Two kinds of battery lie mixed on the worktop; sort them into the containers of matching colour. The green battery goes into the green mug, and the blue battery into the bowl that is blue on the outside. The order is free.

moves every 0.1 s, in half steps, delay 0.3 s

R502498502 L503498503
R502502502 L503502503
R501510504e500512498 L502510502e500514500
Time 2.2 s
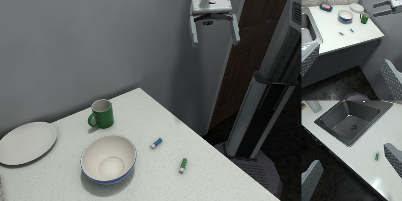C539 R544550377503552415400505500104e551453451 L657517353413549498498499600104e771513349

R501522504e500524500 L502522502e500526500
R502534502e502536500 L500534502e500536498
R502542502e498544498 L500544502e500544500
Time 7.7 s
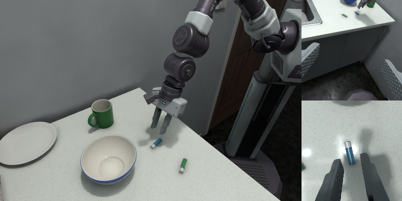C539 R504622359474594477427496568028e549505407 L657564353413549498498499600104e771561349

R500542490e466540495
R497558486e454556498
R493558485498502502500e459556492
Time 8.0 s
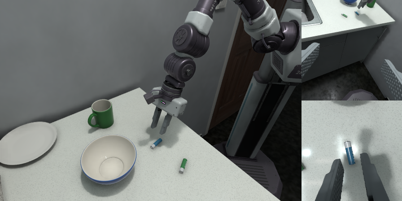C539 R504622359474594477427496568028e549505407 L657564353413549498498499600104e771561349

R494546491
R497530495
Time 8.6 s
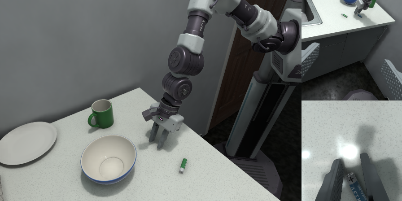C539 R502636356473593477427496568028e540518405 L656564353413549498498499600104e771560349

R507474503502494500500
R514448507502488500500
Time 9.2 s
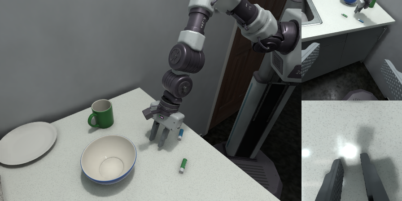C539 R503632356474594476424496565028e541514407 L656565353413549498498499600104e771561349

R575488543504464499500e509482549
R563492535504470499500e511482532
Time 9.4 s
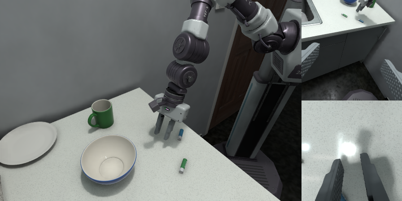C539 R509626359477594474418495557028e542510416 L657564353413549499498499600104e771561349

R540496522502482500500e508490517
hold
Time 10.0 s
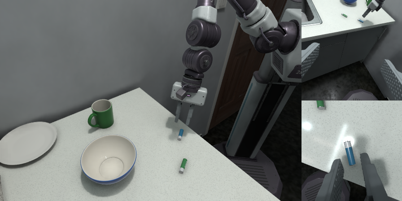C539 R526623369485594471405494531028e544505429 L657564353413549498498499600104e771561349

hold
hold
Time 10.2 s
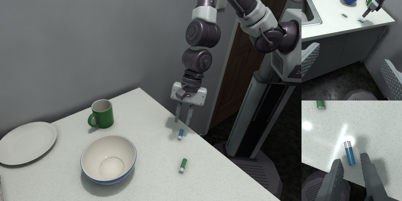C539 R526623369485594471405495531028e544505429 L657564353413549498498499600104e771561349

hold
R503516497
R504538491
R503554487500502500500
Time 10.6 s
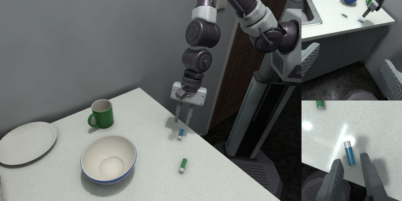C539 R526623369485594471405495531028e544505429 L657564353413549498498499600104e771561349

R501554485498502500500
R498544490
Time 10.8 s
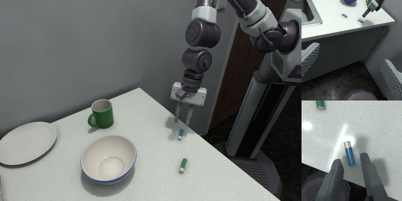C539 R526624369485594471405495531028e543506428 L657564353413549498498499600104e771561349

R499528496
R500512500
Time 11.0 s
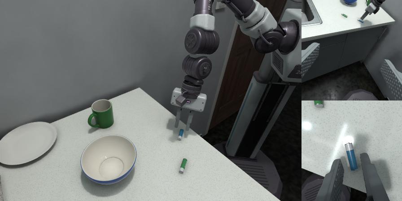C539 R527630367485595471405495532028e540511425 L657564353413549498498499600104e771561349

hold
hold
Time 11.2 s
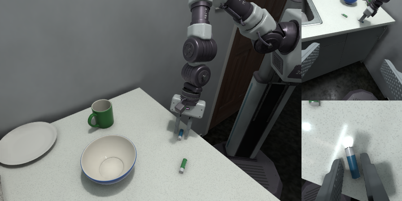C539 R526635366485594471405495532028e537515423 L657564353413549498498499600104e771561349

hold
hold
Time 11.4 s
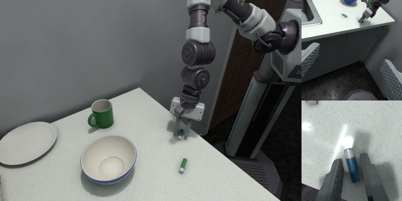C539 R526636365485594470405495532028e536516422 L657564353413549498498499600104e771560349

R502500502500500500472
hold
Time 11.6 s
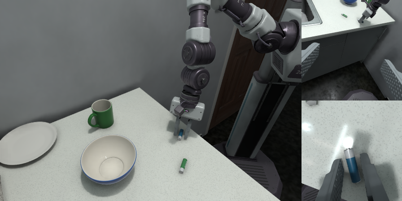C539 R526636365485594470405495532028e536517422 L657564353413549498498499600104e771561349

hold
R500498502
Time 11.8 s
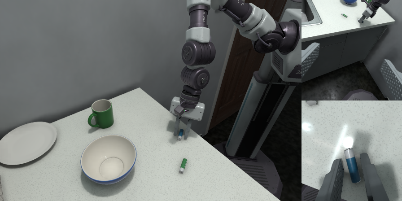C539 R526636365485594470405495532028e536516422 L657564353413549498498499600104e771561349

L503498503
hold
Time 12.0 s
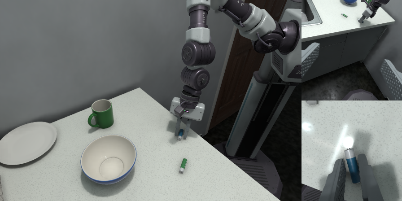C539 R526637365485594470405495532017e536517422 L657564353413549498498499600104e771561349

hold
hold
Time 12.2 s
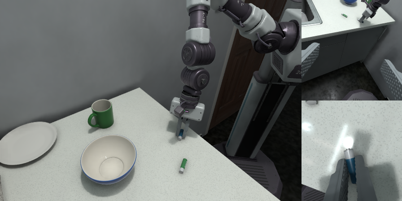C539 R526637365485594470405495532013e536517422 L657564353413549498498499600104e771561349

hold
hold
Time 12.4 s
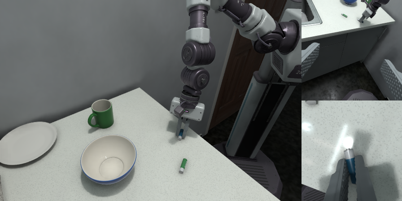C539 R526637365485594470405495532012e536517422 L657564353413549498498499600104e771561349

R500472500500504500500
R493444497498508500500e528458504
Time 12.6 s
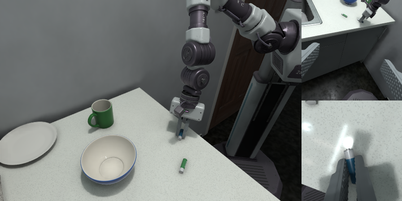C539 R526637365485594470405495532012e536517422 L657564353413549498498499600104e771561349

R474420485496516501500
R451412472496522501500
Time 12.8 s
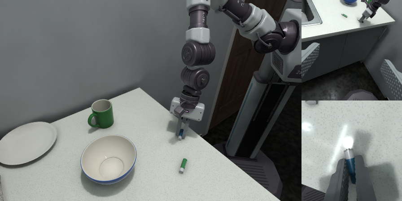C539 R526637365485594470405495532012e536517422 L657564353413549498498499600104e771561349

R428420458496526501500e511486506
R414434451494526501500e496506493
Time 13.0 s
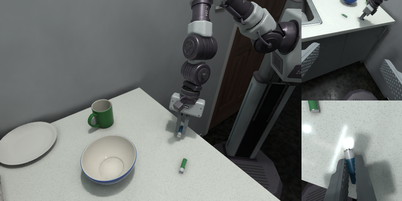C539 R525630365484594470407495536012e539513423 L657564353413549498498499600104e771560349

R407452449494526501500
R402460446495526503500
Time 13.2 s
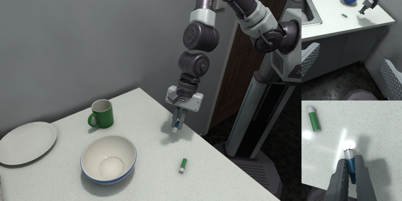C539 R519620361481594470410495544012e542508424 L657564353413549498498499600104e771560349

R402468444495526503500
R401470442495526503500
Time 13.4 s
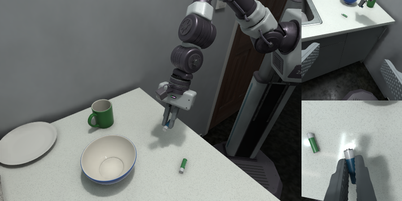C539 R509614355478593470415497552012e542508424 L657564353413549498498499600104e771561349

R400480444495526503500
R400490446495526503500
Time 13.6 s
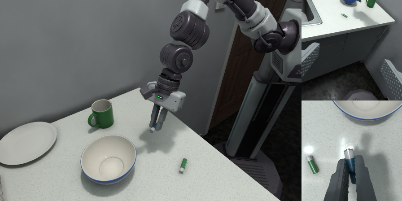C539 R499611350475592471420497560012e542509420 L657564353413549498498499600104e771560349

R412512452495524503500
R428528460495520503500
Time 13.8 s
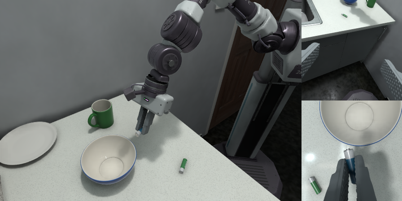C539 R491609345473592472424497566012e541512413 L657564353413549498498499600104e771560349

R456534477497514503500
R482528492497510503500
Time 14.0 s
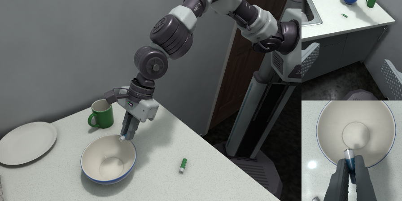C539 R478608338469591474433498574012e540517405 L657564353413549498498499600104e771560349

R498516500
hold
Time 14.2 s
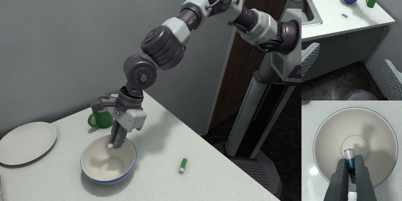C539 R471612334467591475438499578012e539524397 L657564353413549498498499600104e771560349

hold
R502498502
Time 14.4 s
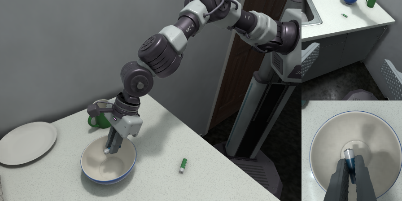C539 R469615333465590475441499580012e539528395 L657564353413549498498499600104e771560349

hold
R498510500
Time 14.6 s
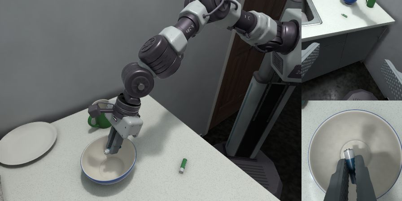C539 R470615333465590475441499580012e538529395 L657564353413549498498499600104e771560349

R494532499
R489556498500500498500
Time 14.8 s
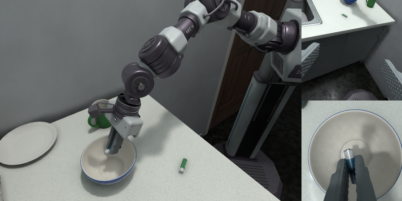C539 R470615333465590475441499580012e538529395 L657564353413549498498499600104e771560349

R489570498
R491564498
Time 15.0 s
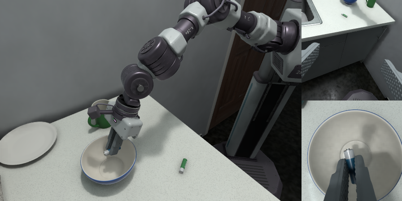C539 R469617333465590475441499580012e538529394 L657564353413549498498499600104e771560349

R498546500
R502522502
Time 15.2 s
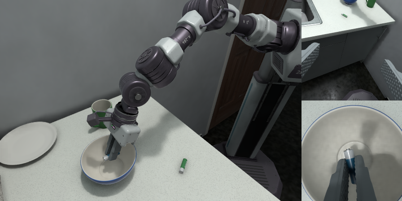C539 R468624332466591475440500580012e537534393 L657564353413549498498499600104e771560349

hold
R505498503
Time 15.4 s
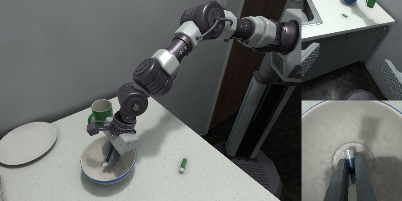C539 R467630332466591475441500580012e536539391 L657564353413549498498499600104e771560349

hold
hold
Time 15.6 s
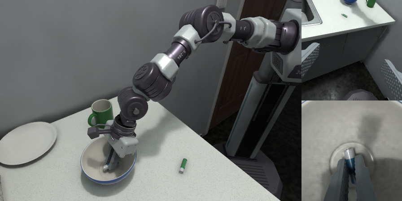C539 R466633332466591475441500580012e536541391 L657564353413549498498499600104e771560349

R502496502500500500511
hold
